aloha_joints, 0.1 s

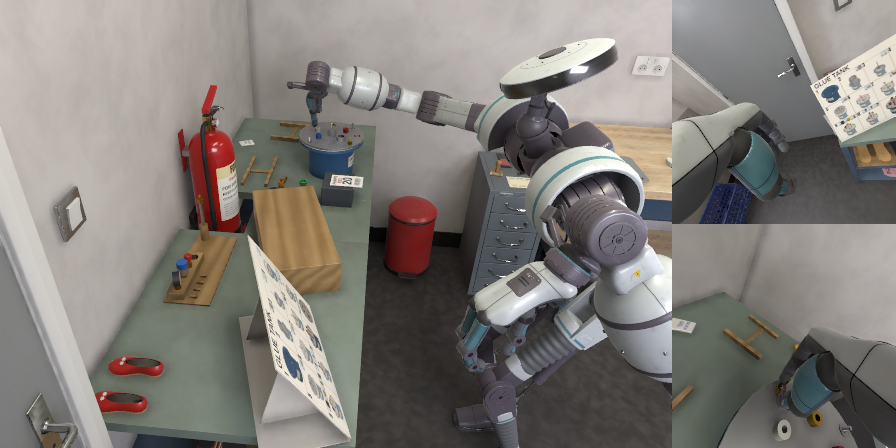R joints 65 71 -19 85 31 -108 87, 639 -807 175, 0 -4 -100, -13 -99 4, 4, tips 17 41 153, 24 76 155, 8 55 85. L joints 6 68 73 127 79 -108 26, 417 593 383, 0 0 -100, -97 -26 0, 40, tips 21 -27 153, 30 -88 155, 6 -88 154. Torso joints 401. Base. Camera 721 1152 1006, -8 -83 -56, -100 7 3
[0.107, 1.189, 1.277, 2.212, 1.379, -1.881, 0.446, 0.34, 0.021, -0.027, 0.153, 0.030, -0.088, 0.155, 0.006, -0.088, 0.154, 1.135, 1.231, -0.325, 1.490, 0.537, -1.887, 1.518, 0.03, 0.017, 0.041, 0.153, 0.024, 0.076, 0.155, 0.008, 0.055, 0.085, 0.401, 0.000, 0.000, 0.000]

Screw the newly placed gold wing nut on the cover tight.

[0.107, 1.187, 1.278, 2.213, 1.379, -1.882, 0.445, 0.34, 0.021, -0.027, 0.153, 0.030, -0.088, 0.155, 0.006, -0.088, 0.154, 1.099, 1.267, -0.321, 1.516, 0.580, -1.831, 1.491, 0.02, 0.021, 0.042, 0.153, 0.024, 0.074, 0.155, 0.008, 0.055, 0.087, 0.401, 0.000, 0.000, 0.000]
